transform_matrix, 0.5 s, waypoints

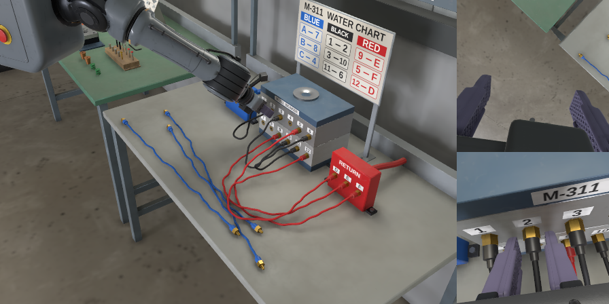R 539 -475 923, 60 -36 -71, -51 -86 0, 29. L 534 396 1439, 0 0 -100, 0 -100 0, 94. Base. Camera -763 -975 1771, 72 36 -59, 44 -90 -1
right matrix: 0.612 -0.509 0.605 0.539 -0.360 -0.861 -0.360 -0.475 0.704 0.003 -0.710 0.923; gripper: 0.029
left matrix: 1.000 0.000 0.000 0.534 0.000 -1.000 0.000 0.396 0.000 0.000 -1.000 1.439; gripper: 0.094
base: 0.000 0.000 0.000

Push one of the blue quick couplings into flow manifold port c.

right matrix: 0.642 -0.427 0.636 0.515 -0.302 -0.904 -0.302 -0.429 0.705 0.001 -0.710 0.963
left matrix: 1.000 0.000 0.000 0.535 0.000 -1.000 0.000 0.396 0.000 0.000 -1.000 1.439
